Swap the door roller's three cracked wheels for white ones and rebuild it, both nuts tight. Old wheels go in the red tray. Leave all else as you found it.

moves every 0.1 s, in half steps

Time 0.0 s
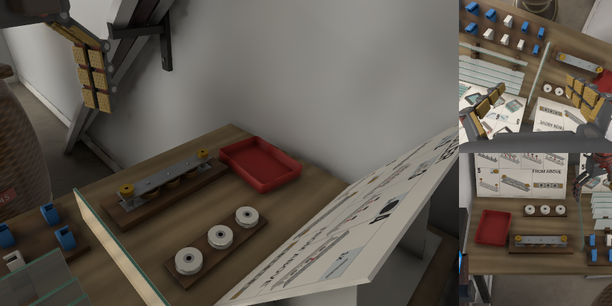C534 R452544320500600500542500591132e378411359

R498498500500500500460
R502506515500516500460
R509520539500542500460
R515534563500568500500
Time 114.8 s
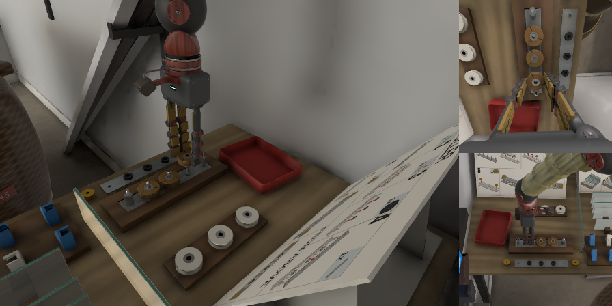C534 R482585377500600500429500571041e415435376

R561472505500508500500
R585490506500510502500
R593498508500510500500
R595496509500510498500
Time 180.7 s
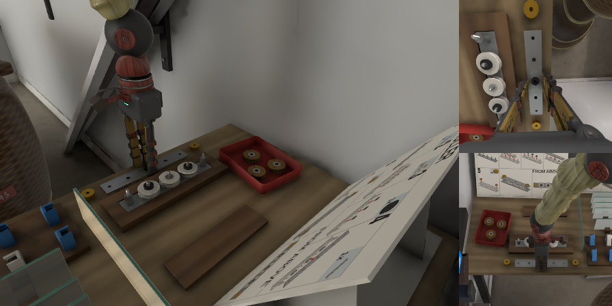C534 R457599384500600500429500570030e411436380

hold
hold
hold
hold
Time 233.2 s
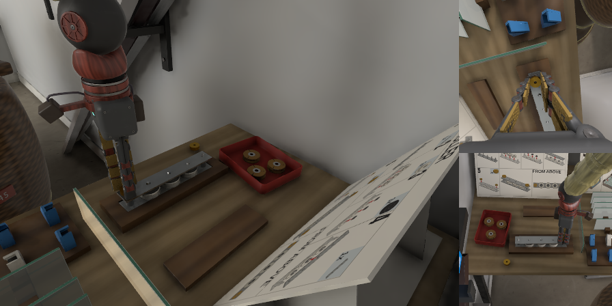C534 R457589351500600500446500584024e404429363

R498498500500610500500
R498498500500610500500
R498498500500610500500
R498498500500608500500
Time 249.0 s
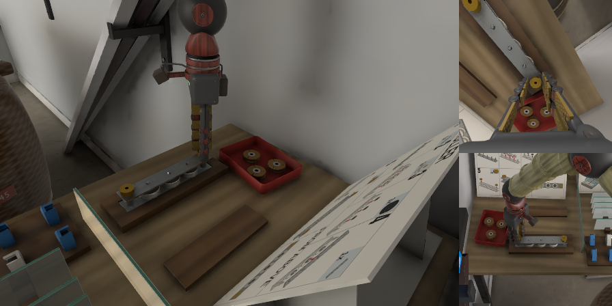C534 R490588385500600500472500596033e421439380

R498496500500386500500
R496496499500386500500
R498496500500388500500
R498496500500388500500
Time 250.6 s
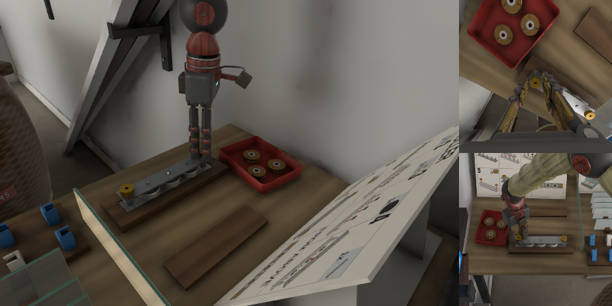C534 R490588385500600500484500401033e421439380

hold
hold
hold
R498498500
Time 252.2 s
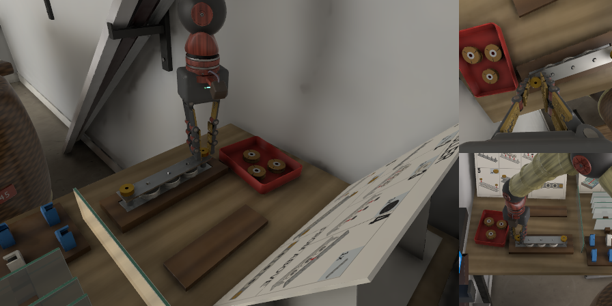C534 R490588385500600501407500464024e421439380

R498496500500616500500
R498496500498614500500
R498496500500614500500
R498496500500614500500
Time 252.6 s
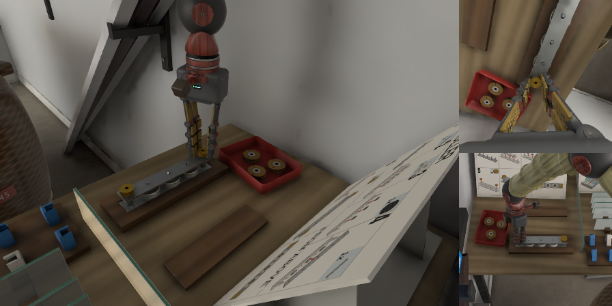C534 R490588385500600500411500546024e421439380

R498496500500614500500
R498496500500614500500
R498496500500614500500
R498496500500614500500
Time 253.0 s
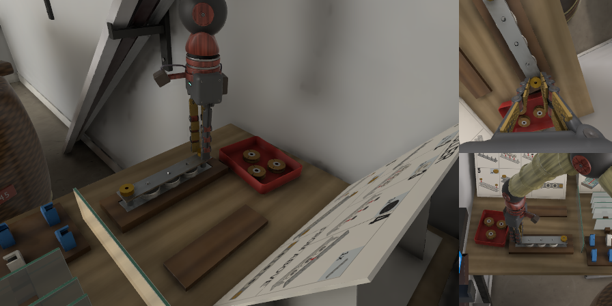C534 R490588385500600500474500597024e421439380

R498496500500614500500
R498496500500614498500
R498496500499614498500
R498496500498614500500
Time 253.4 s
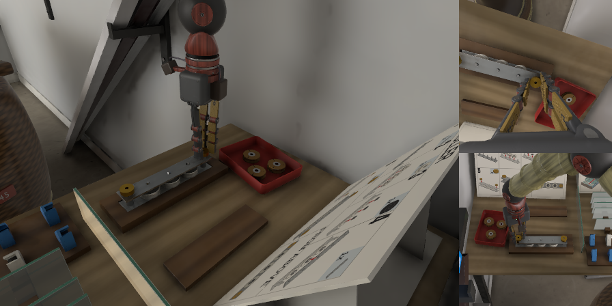C534 R490588385500600500554500584024e421439380

R498496500500614500500
R498496500500614500500
R499496498500614500500
R499496498500614500500
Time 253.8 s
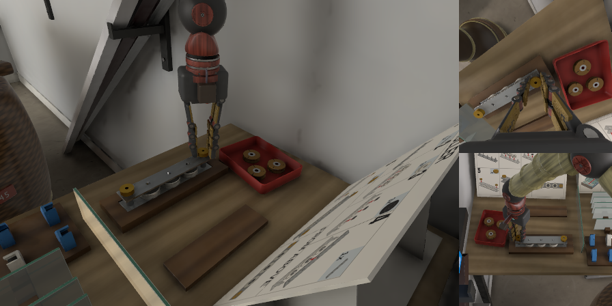C534 R490588385500600500599500517024e421439380

R499496498500614500500
R499496498498614500500
R499496498498614500500
R499496498498614500500
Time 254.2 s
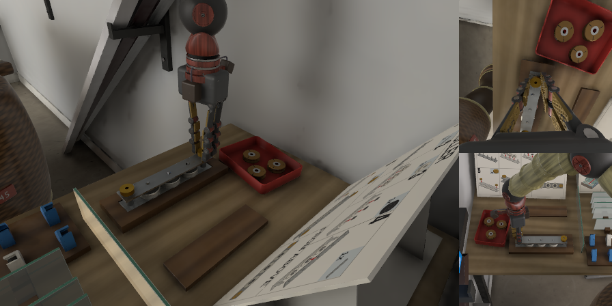C534 R490588385499600501579501438024e421439380

R499496498498614500500
R499496498498606500500
R499496498498568500500
hold
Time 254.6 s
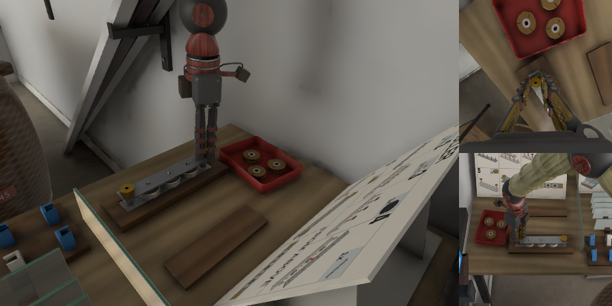C534 R490588385499600501529501404024e421439380

hold
hold
R499496498499500498510
R499496498499500498509
hold
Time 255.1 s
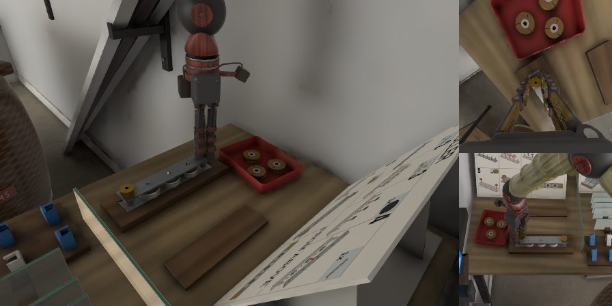C534 R490588385500600500528500404024e421439380

R499496498500498500500
hold
hold
hold
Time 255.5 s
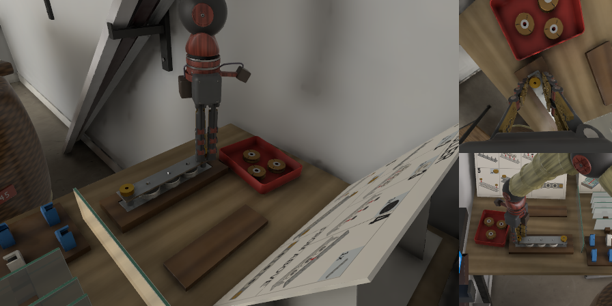C534 R490588385500600501528501404033e421439380

hold
R496496499500474500500
R496498499500430500500
R498498500500398500500
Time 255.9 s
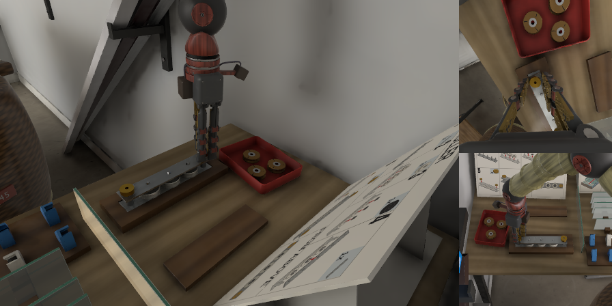C534 R490588385500600500550500413033e421439380

R498496500500388500500
R498496500500388500500
R496496499500386500500
R496496499500386500500
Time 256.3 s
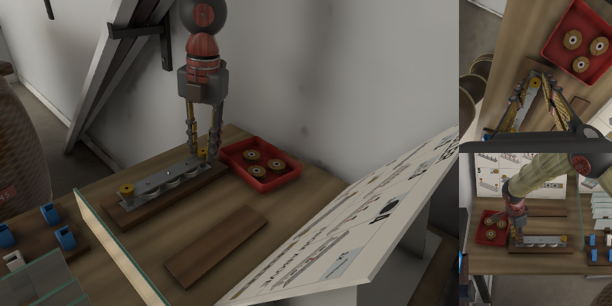C534 R490588385500600500597500477033e421439380

R499496498502386500500
R499496498502386500500
R498496500500386500500
R498496500500388498500
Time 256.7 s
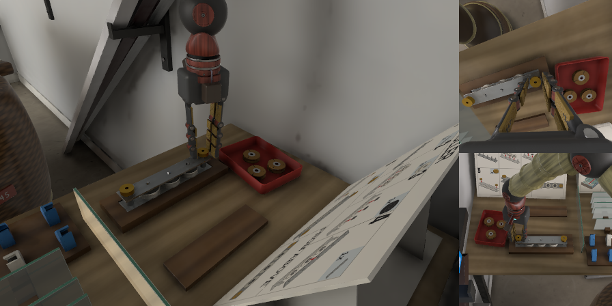C534 R490588385500600500588500548033e421439380

R496496499500388500500
R496496499500386500500
R498496500500386500500
R498498500502386500500
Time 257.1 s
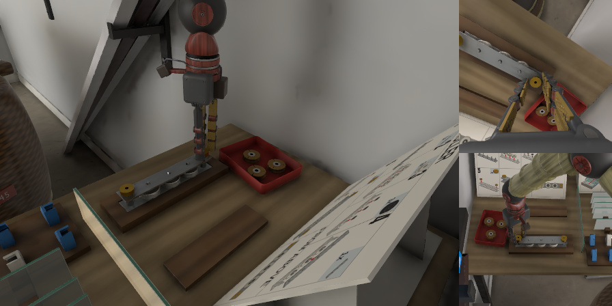C534 R490588385500600500513500599033e421439380

R498498500500386500500
R498496500500386500500
R496494499500386500500
R496496499500386500500
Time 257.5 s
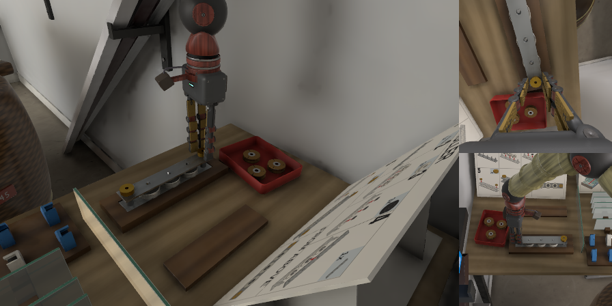C534 R490588385500600500435500576033e421439380

R499498498500386500500
R498498500502386500500
R498496500502388500500
R498496500500388498500
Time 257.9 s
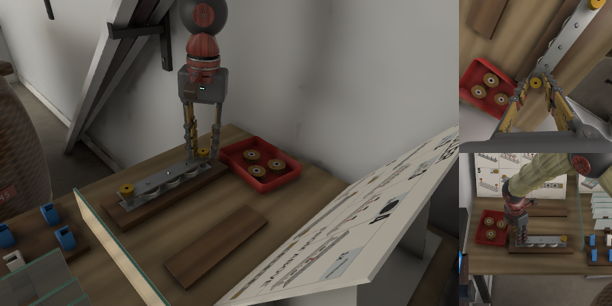C534 R490588385499600500400499504033e421439380

R498496500500386498500
R496496499500386500500
R496496499500386500500
R498496500500386500500
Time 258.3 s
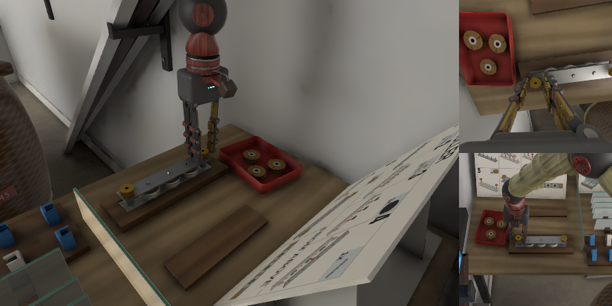C534 R490588385500600500423500436033e421439380

R498496500500386500500
R498496500502412500500
R496496499502456500500
hold
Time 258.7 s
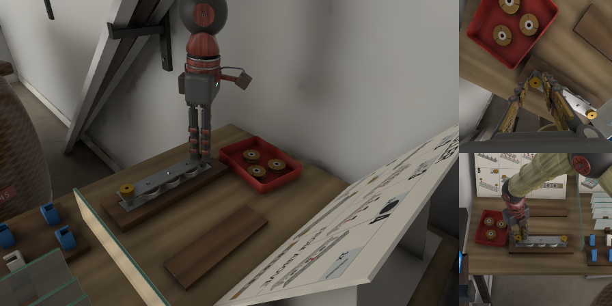C534 R490588385499600500483500401033e421439380

hold
R498496500500500498481
hold
hold
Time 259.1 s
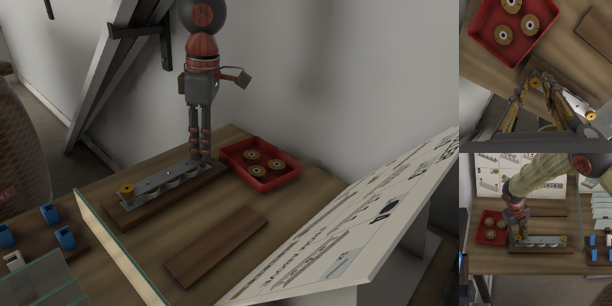C534 R490588385500600500484500401033e421439380

hold
hold
hold
hold
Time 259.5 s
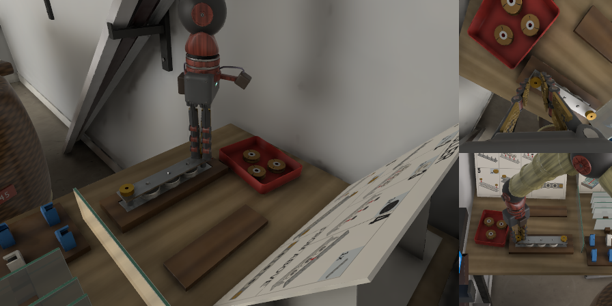C534 R490588385500600500484500401024e421439380

hold
hold
hold
R497496497500526500500
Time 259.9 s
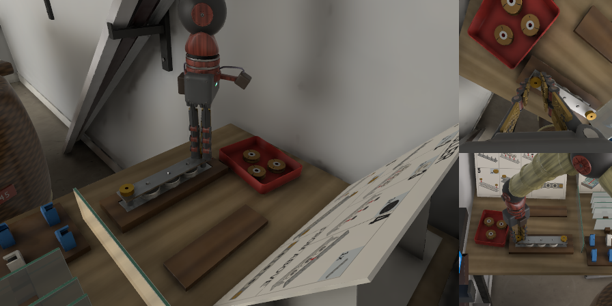C534 R490588385500600501484501401024e421439380

R497496497500570500500
R497496497498602500500
R496496499498612501500
R496496499500614500500
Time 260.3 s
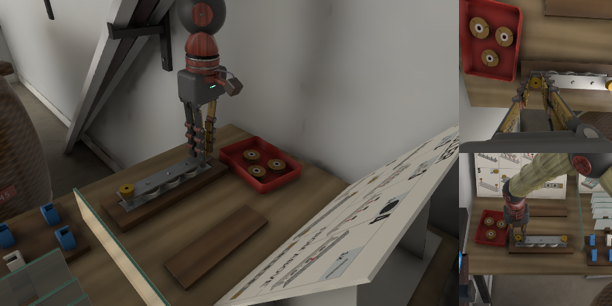C534 R490588385500600500428500430024e421439380

R498496500500614500500
R498496500500614502500
R498496500500614500500
R498496500500614500500
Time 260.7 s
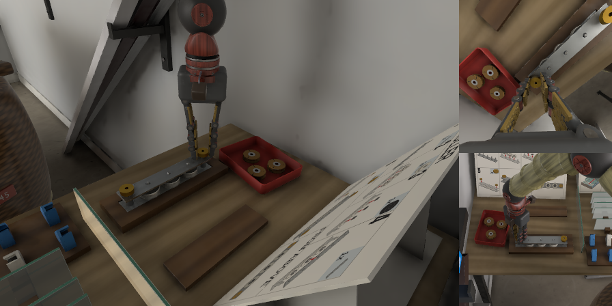C534 R490588385500600500400500506024e421439380

R498496500500614500500
R498496500500614500500
R498496500500614500500
R498496500500614500500
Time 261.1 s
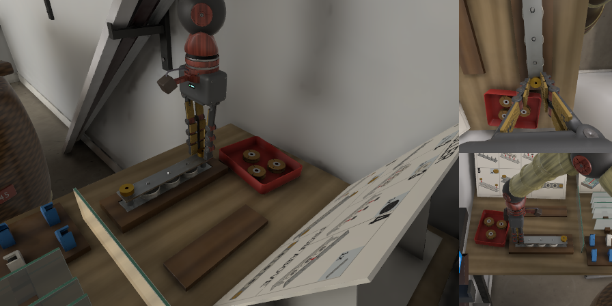C534 R490588385500600500437500578024e421439380

R500496500500614500500
R500496500500614500500
R500496500500614500500
R500496500500614500500
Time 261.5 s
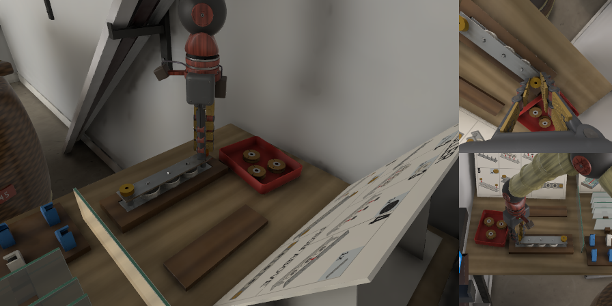C534 R490588385500600500516500599024e421439380

R500498498500614500500
R500498498498612500500
R500496498498612500500
R500496498498614500500
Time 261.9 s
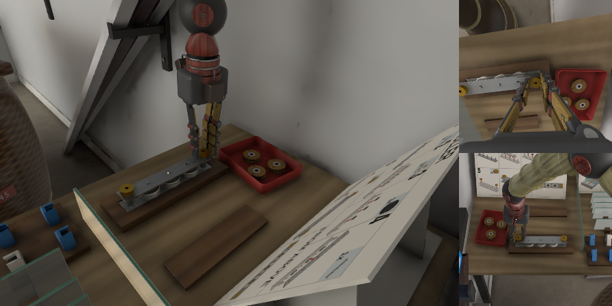C534 R490588385500600500583500556024e421440380

R500496498498614500500
R499498498498614500500
R499498498498614500500
R499498498498614500500
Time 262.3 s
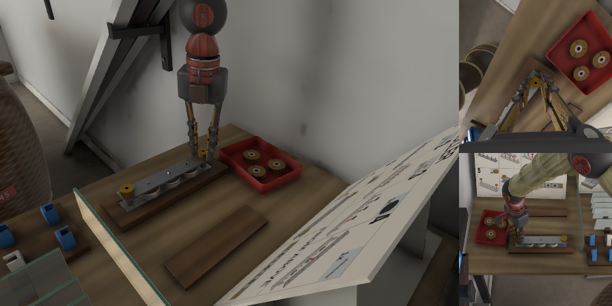C534 R490588385500600501597501475024e421440380

R499496498498614500500
R499496498498614500500
R499496498498614500500
R499496498498588500500
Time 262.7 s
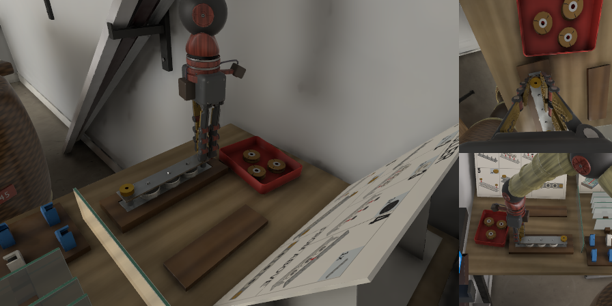C534 R490588385500600501547501412024e421439380

R497496497498544500500
hold
R497496497500502500500
hold
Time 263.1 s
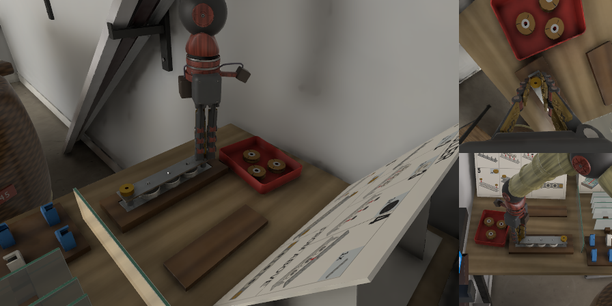C534 R490588385500600501528501404024e421439380

hold
R497496497498498500510
R497496497498498500509
hold
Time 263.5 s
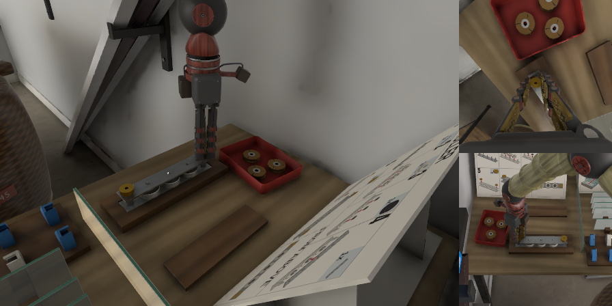C534 R490588385500600500528500404024e421439380

hold
hold
hold
hold
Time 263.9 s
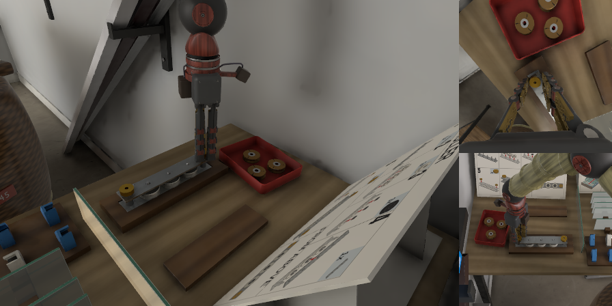C534 R490588384500600500529500404033e421439380

hold
R498498500500476500500
R498498500502430500500
R498496500502398500500
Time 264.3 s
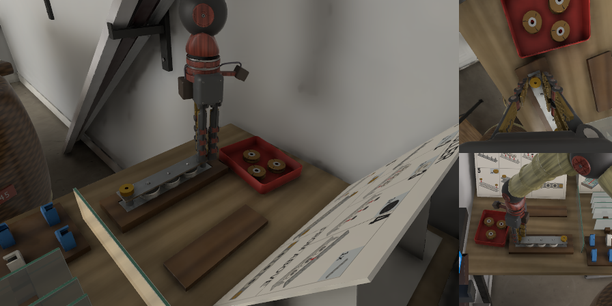C534 R490589385500600500549500413033e421440380

R499496498500388498500
R498496500500386498500
R496496499500386500500
R496496499500386500500
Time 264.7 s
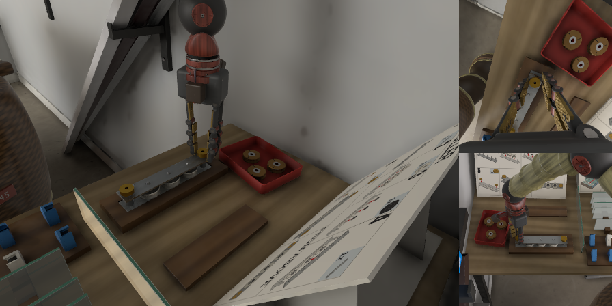C534 R490588385500600500597500477033e421439380

R496496499500386500500
R496496499500386500500
R498496500502386500500
R498498500502388500500
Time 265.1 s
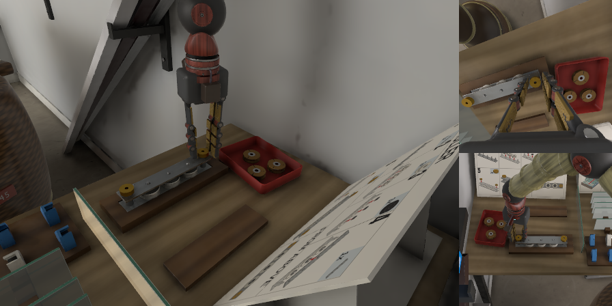C534 R490588385500600500582500557033e421439380

R499498498500388500500
R497496497500386500500
R496496499500386500500
R498496500500386500500
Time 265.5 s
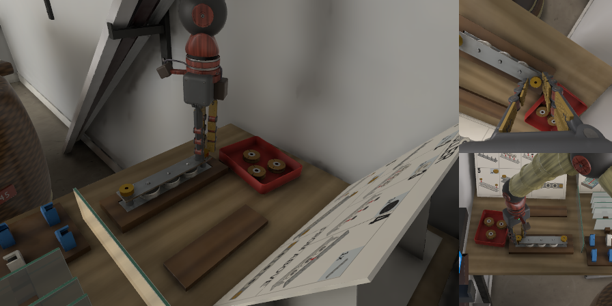C534 R490589385500600500513500599033e421439380

R498496500500386500500
R498496500500386500500
R498496500500386498500
R498496500500386498500
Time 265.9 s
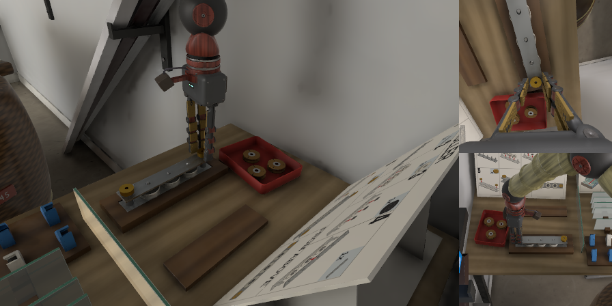C534 R490589385500600500435500576033e421439380

R496496499500386500500
R496498499500386500500
R498498500500388500500
R498496500500388500500
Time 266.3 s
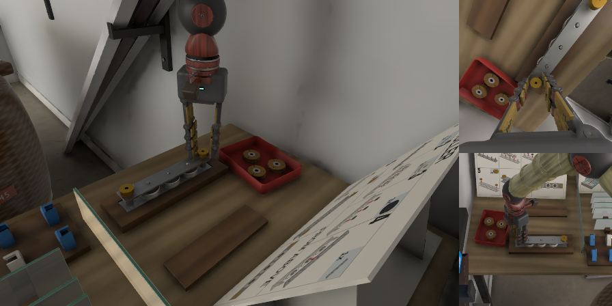C534 R490589385500600500400500504033e421440380

R498496500500386500500
R498496500500386500500
R496496499500386500500
R496496499502386500500
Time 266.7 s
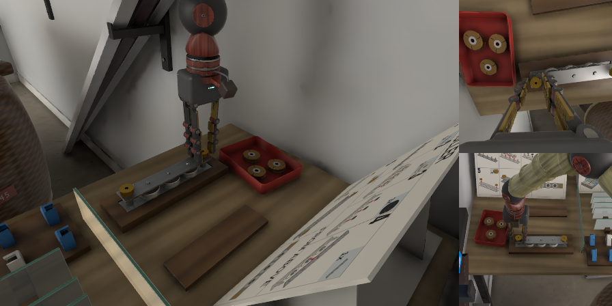C534 R490589385500600500430500429033e421440380

R498496500502386500500
R499496498500412500500
R498496500500456498500
hold
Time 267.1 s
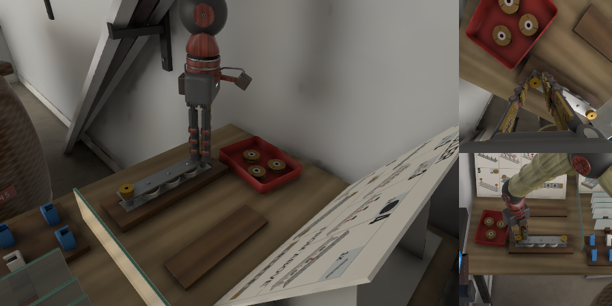C534 R490589385500600500483500401033e421439380

R496496499500500500500
R497496497500500500481
R498496500500500500500
hold
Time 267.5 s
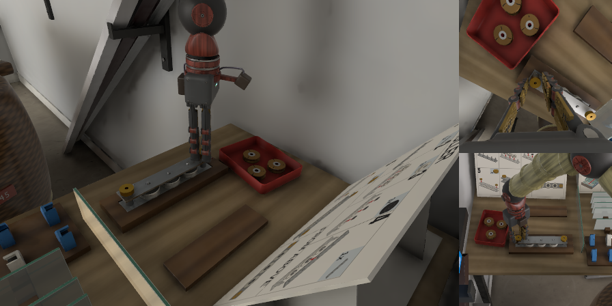C534 R490588385500600500484500401033e421439380

hold
hold
hold
hold
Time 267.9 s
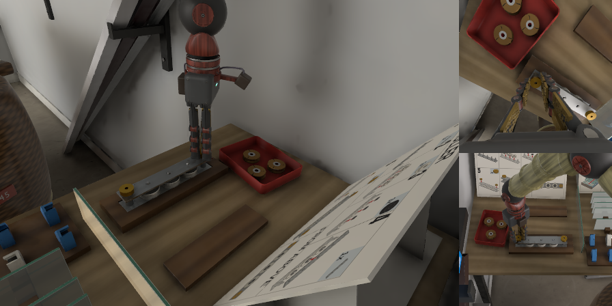C534 R490588385500600500484500401025e421439380

hold
hold
hold
R497496497500524500500
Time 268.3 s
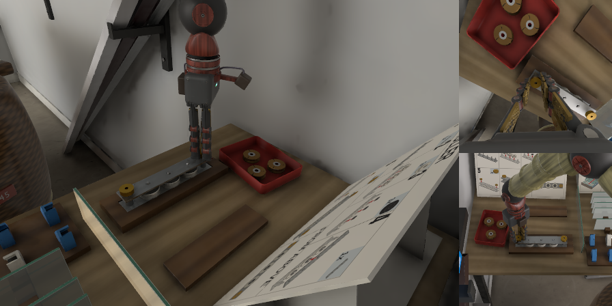C534 R490588385500600500484500401024e421439380

R497496497500568500500
R497496497500602500500
R499496498500614500500
R498496500500614500500
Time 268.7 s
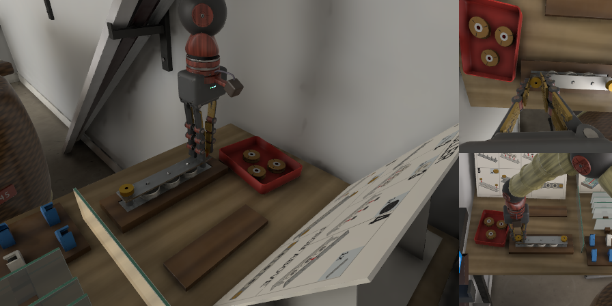C534 R490589385500600500428500430024e421439380

R498496500498614500500
R498496500498614500500
R498496500500614500500
R498496500500614500500
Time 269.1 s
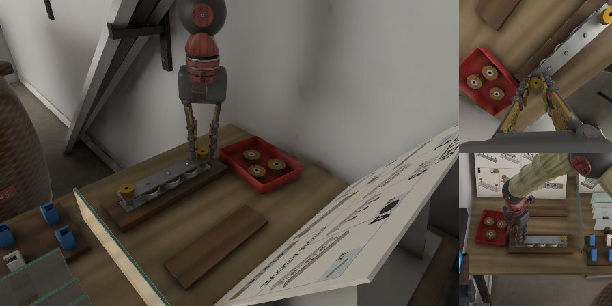C534 R490589385500600500400500506024e421439380

R498496500500614500500
R498496500500614500500
R498496500500614498500
R498496500500614498500
